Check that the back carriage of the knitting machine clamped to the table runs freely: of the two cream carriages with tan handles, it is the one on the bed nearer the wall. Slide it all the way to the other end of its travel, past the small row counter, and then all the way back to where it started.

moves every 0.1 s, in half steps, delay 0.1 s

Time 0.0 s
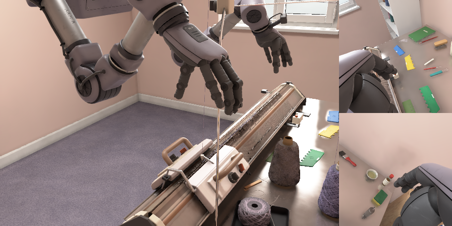C522 R513550395500600500583500444096t515488623i526605624m505606625r484606622l460602603e452557449 L589570519522596480443496418096t515512623i526395624m505394625r484394622l460398603e512564558

hold
L497504501502504496500i500501500r500503500l500502501
L494510504502510490500t500491502i500504501m500503500r501506500l501504502
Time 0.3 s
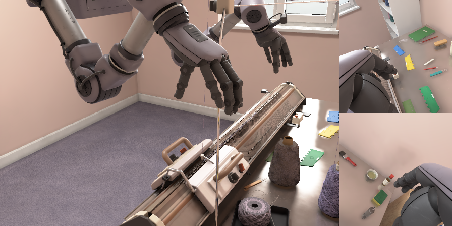C522 R513550395500600500583500444096t515488623i526605624m505606625r484606622l460602603e452557449 L589570519522595480443497418096t515512623i526395624m505394625r484394622l460398603e512564558

L489520506504516486500t500499500i500501500m500502500r500501500l500501500
L485524509506522481500t500497501i500503501m500505500r500502500l500501501
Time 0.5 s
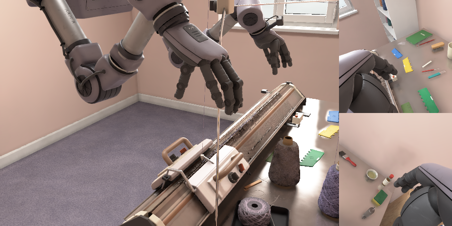C522 R513550395500600500583500444096t515488623i526605624m505606625r484606622l460602603e452557449 L588571519526595480439500421096t515507624i526397625m505395625r484398622l461401605e509565559

L485528509508524477500t500497500i499505500m500505500r500505500l501503502
L483532510510526478500t500494500i499506500m500505500l501505503
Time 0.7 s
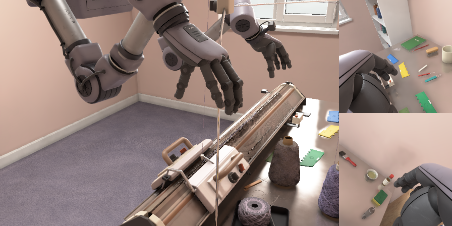C522 R513550395500600500583500444096t515488623i526605624m505606625r484606622l460602603e452557449 L587574520531593480432507427095t515508624i526398625m505398625r484398622l461401604e504568562

L481530509511528481500i500504500m500505500r500505500l501506503
L480528511511528481500t500496500i500505500m500505500r500505500l501502501
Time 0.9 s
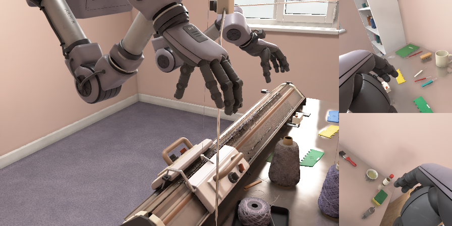C522 R513550395500600500583500444096t515488623i526605624m505606625r484606622l460602603e452557449 L585577521536591481426515434086t515503624i525403625m505401625r485402622l462404607e496571567

L480530511512528483500t500494500i499505500m500505500r500505500l501503501
L480532511515528487500t500494500i500505500m500505500r500505500l501504502
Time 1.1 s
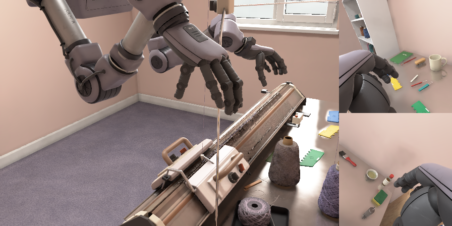C522 R513550395500600500583500444096t515488623i526605624m505606625r484606622l460602603e452557449 L583580522540589480421523444081t515501624i525406625m505404625r485405622l462406607e490573572

L481530509515528487500t500495500i500505500m500505500r500505500l501503501
L478532510516530488500t500495500i500505500m500505500r500505500l501504501
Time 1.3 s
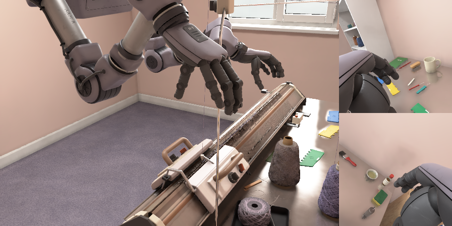C522 R513550395500600500583500444096t515488623i526605624m505606625r484606622l460602603e452557449 L581583523543589481417530454074t515497624i525409625m505407625r485408622l463409608e485573577

L478532510516530488500t500495500i500505500m500505500r500505500l501504501
L478532510516528488500t500495500i500505500m500505500r500505500l501503500
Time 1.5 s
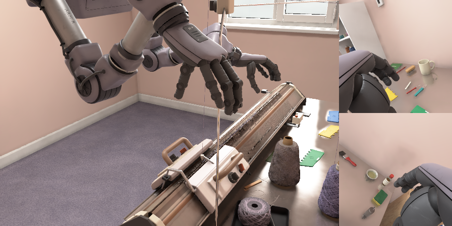C522 R513550395500600500583500444096t515488623i526605624m505606625r484606622l460602603e452557449 L579587524545588482414537466068t515494624i524412625m505411625r486412622l464414610e480573582

L478532510517528490500t500495500i500505500m500505500r500505500l500501499
L478534510517528490500t500495500i500505500m500505500r500505500l500499499
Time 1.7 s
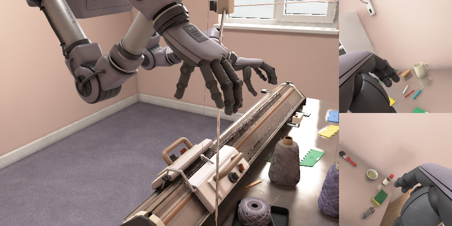C522 R513550395500600500583500444096t515488623i526605624m505606625r484606622l460602603e452557449 L576590525547587483413543477062t515491624i524415625m505414625r486415622l465418611e476573587

L478534510518528488500t500495500i500505500m500505500r500505500l500501498
L476534509518528488500t500496500i500505500m500505500r500505500l501503498
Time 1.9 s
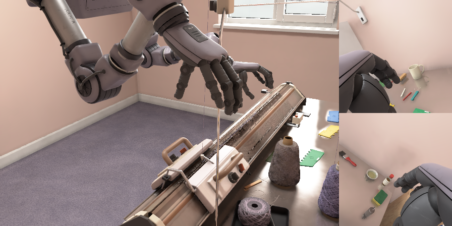C522 R513550395500600500583500444096t515488623i526605624m505606625r484606622l460602603e452557449 L574594527548586484412547489056t515488624i524419625m505417625r486418622l465420611e474572592

L476532509517530490500t500496500i500505500m500505500r500505500
L477530512517530490500t500496500m500505500l500499499
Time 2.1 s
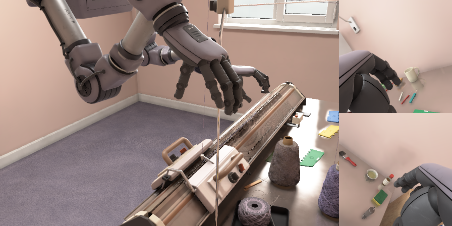C522 R513550395500600500583500444096t515488623i526605624m505606625r484606622l460602603e452557449 L571597527550585485414551502050t515486624i523422625m505420625r486421622l466422610e471571597

L478528510515526491500t500493500i500503500m500502500l500501500
L482526507512522492500t501484497i499508499m500504499
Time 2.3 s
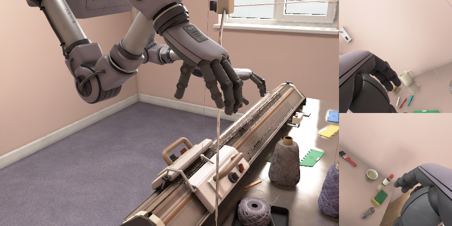C522 R513550395500600500583500444096t515488623i526605624m505606625r484606622l460602603e452557449 L569601529552584485417554515045t515483624i523424625m505423625r487423622l465422609e470569602

L486520507511518494500t499500500i500501500m500501500
L489514506509514495500i500498500
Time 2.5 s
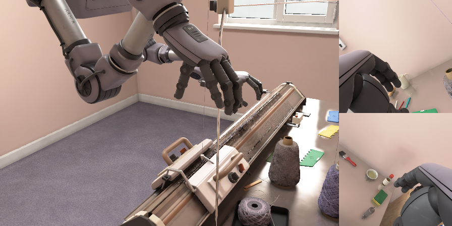C522 R513550395500600500583500444096t515488623i526605624m505606625r484606622l460602603e452557449 L567603529553583484420555524033t516474623i523428625m505425625r487423622l466423610e469568605

L492510503503508497500t499508501
L497504501501504498500
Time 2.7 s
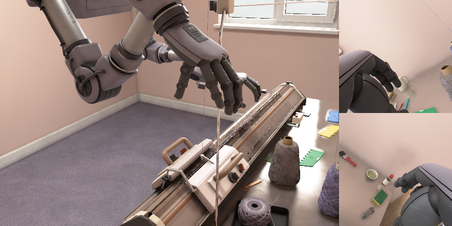C522 R513550395500600500583500444096t515488623i526605624m505606625r484606622l460602603e452557449 L566605530554583484422556529040t515480624i523426625m505425625r487424622l466424610e468567608

hold
hold
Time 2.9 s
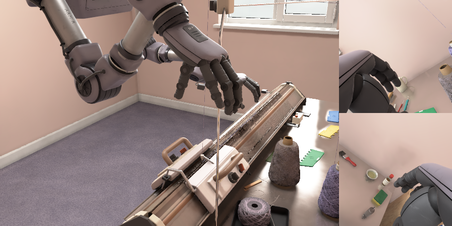C522 R513550395500600500583500444096t515488623i526605624m505606625r484606622l460602603e452557449 L566605530554583484423556530042t515482624i523425625m505425625r487424622l466424610e468567608

hold
B499502498
B497506491
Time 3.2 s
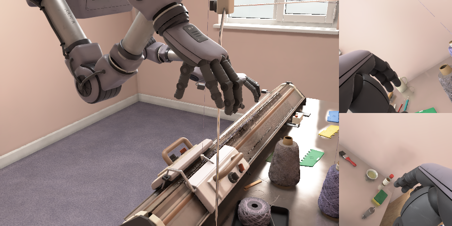C522 R513550395500600500583500444096t515488623i526605624m505606625r484606622l460602603e452557449 L566605530554583484423556530043t515482624i523425625m505425625r487424622l466424610e468567608

B495511482
B492517473
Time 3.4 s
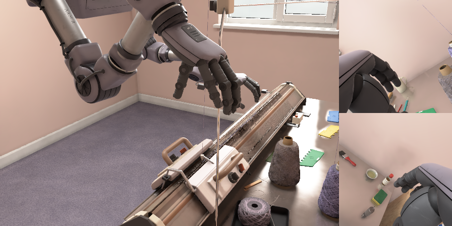C522 R512550395500600500582500443096t515488623i526605624m505606625r484606622l460602603e451557450 L566605530554583483423556531043t515482624i523425625m505425625r487424622l466424610e469567609

B490524464
B488529456
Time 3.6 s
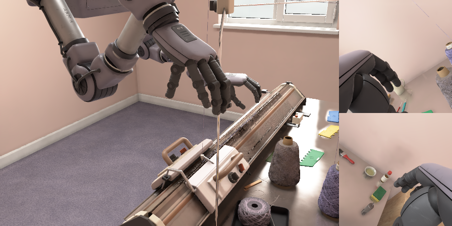C522 R507550396500600500580500440096t515488623i526605624m505606625r484606622l460602603e448557453 L566605528553583481424556534043t515482624i523425625m505425625r487424622l466424610e473567611

L502500501 B486534449
B484539441
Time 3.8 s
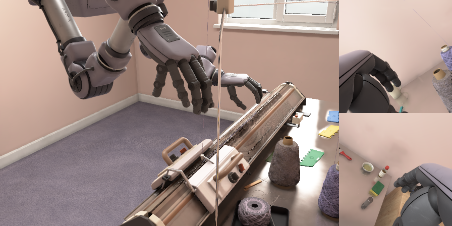C522 R499550398500600500576500435096t515488623i526605624m505606625r484606622l460602603e444557458 L567605527552583478427556538043t515482624i523425625m505425625r487424622l466424610e479567615

B482543435
B481546431
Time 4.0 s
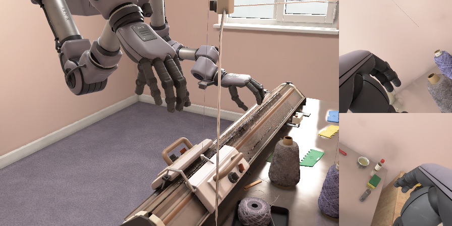C522 R489550402500600500570500429096t515488623i526605624m505606625r484606622l460602603e439557467 L568605524550583474430556545043t515482624i523425625m505425625r487424622l466424610e487567620

L500500500500500500500 B480549426
B480551423
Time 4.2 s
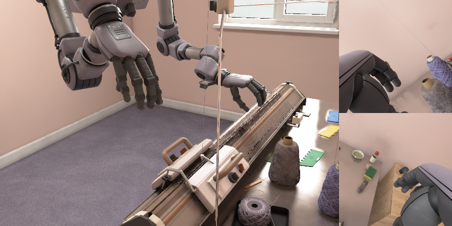C522 R476550407500600500562500422096t515488623i526605624m505606625r484606622l460602603e434557477 L568605521547583468435556552043t515482624i523425625m505425625r487424622l466424610e498567625

B480553420
B479554418
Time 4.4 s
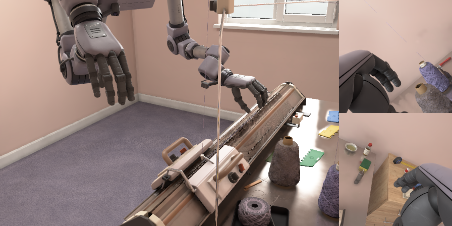C522 R464550415500600500553500415096t515488623i526605624m505606625r484606622l460602603e430557490 L568605517543583464442556559043t515482624i523425625m505425625r487424622l466424610e510567628

B479555418
B479555418
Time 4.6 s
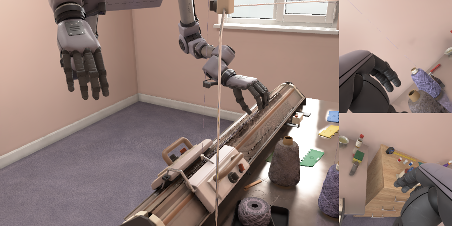C522 R452550425500600500542500409096t515488623i526605624m505606625r484606622l460602603e427557503 L567605514538583459449556565043t515482624i523425625m505425625r487424622l466424610e523567631

B479554419
B480552420
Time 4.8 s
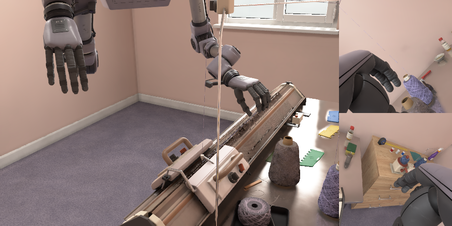C522 R441550436500600500531500405096t515488623i526605624m505606625r484606622l460602603e426557516 L566605510533583454458556571043t515482624i523425625m505425625r487424622l466424610e537567632

B481548427
B482546431
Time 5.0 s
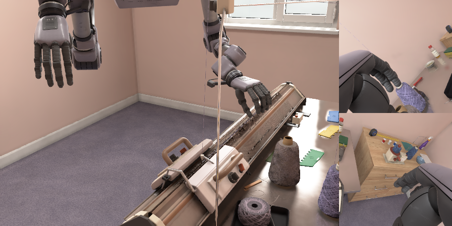C522 R432550449500600500519500402096t515488623i526605624m505606625r484606622l460602603e426557530 L565605507527583451467556576043t515482624i523425625m505425625r487424622l466424610e551567631

B483542437
B485537443
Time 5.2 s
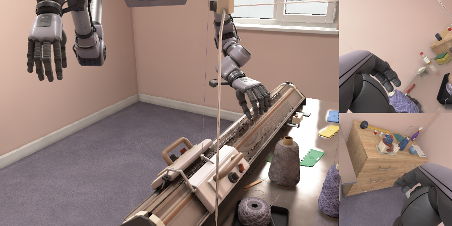C522 R424550460500600500508500400096t515488623i526605624m505606625r484606622l460602603e428557542 L563605503522583448475556579043t515482624i523425625m505425625r487424622l466424610e563567628

B486533449
B488528456
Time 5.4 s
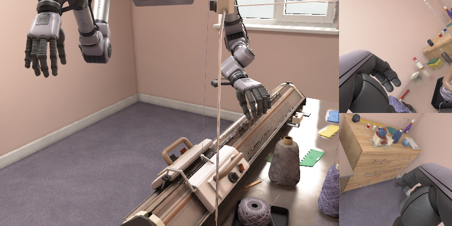C522 R420550470500600500499500400096t515488623i526605624m505606625r484606622l460602603e431557551 L562605501517583446482556581043t515482624i523425625m505425625r487424622l466424610e573567626

B490524464
B492518474
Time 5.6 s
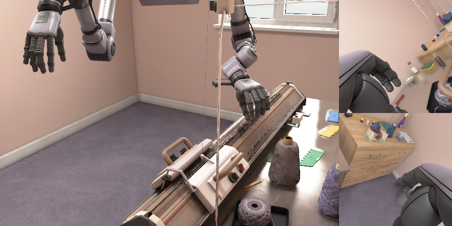C522 R416550479500600500492500400096t515488623i526605624m505606625r484606622l460602603e433557559 L560605499513583445488556582043t515482624i523425625m505425625r487424622l466424610e580567623

B494512482
B497506490
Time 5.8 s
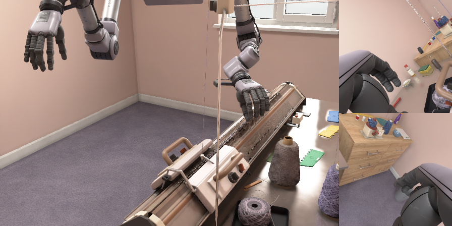C522 R415550484500600500488500401096t515488623i526605624m505606625r484606622l460602603e435557563 L560605498511583445491556582043t515482624i523425625m505425625r487424622l466424610e584567621

hold
hold
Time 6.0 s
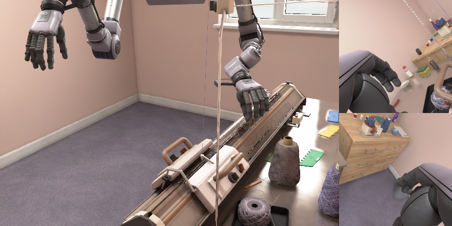C522 R414550486500600500486500401096t515488623i526605624m505606625r484606622l460602603e436557565 L560605498510583445493556582043t515482624i523425625m505425625r487424622l466424610e586567620

hold
hold
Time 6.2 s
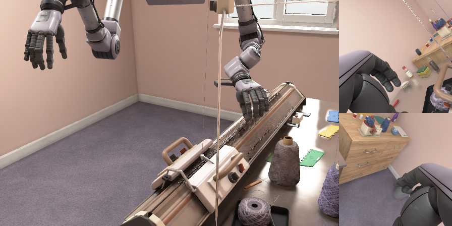C522 R414550486500600500486500401096t515488623i526605624m505606625r484606622l460602603e436557565 L559605498509583445493556582043t515482624i523425625m505425625r487424622l466424610e586567620

hold
R500498500 L500498500
R500490500e500490500 L500490500e500490500
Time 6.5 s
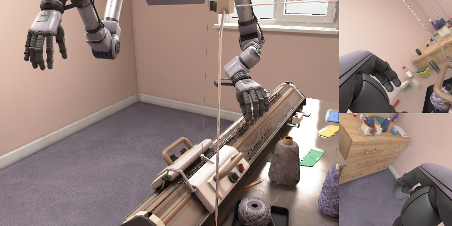C522 R414550486500600500486500401096t515488623i526605624m505606625r484606622l460602603e436557564 L559605498509583445493556582043t515482624i523425625m505425625r487424622l466424610e586567620

R500478500e500476500 L500478500e500476500
R500472500e499472502 L500472500e500470500
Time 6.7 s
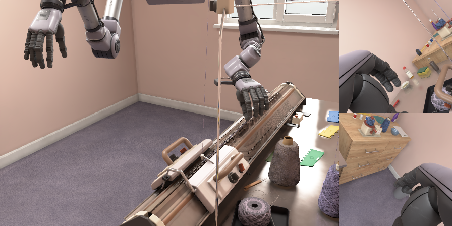C522 R414548486500600500486500401096t515488623i526605624m505606625r484606622l460602603e436556564 L559603498509583444493556582043t515482624i523425625m505425625r487424622l466424610e586566620

R500480500e499480502 L500480500e500478500
hold
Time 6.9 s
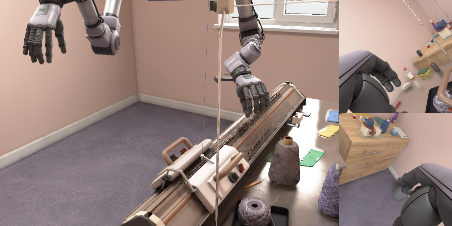C522 R414545486500600500486500401096t515488623i526605624m505606625r484606622l460602603e436553564 L559600498509583444493556582043t515482624i523425625m505425625r487424622l466424610e586563620

hold
hold
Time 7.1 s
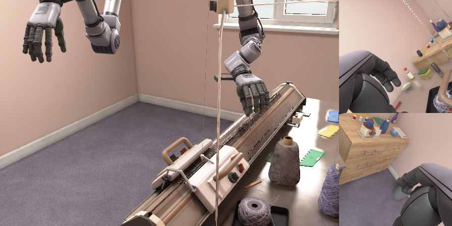C522 R414545486500600500486500401096t515488623i526605624m505606625r484606622l460602603e436552565 L559600498509583445493556582043t515482624i523425625m505425625r487424622l466424610e586562620

hold
hold
L485504478
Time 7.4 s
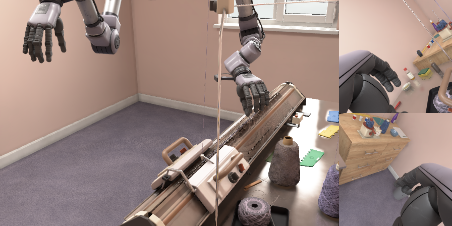C522 R414545486500600500486500401096t515488623i526605624m505606625r484606622l460602603e436552565 L559600498509583445493556582043t515482624i523425625m505425625r487424622l466424610e586562620

L471508457
L456514435
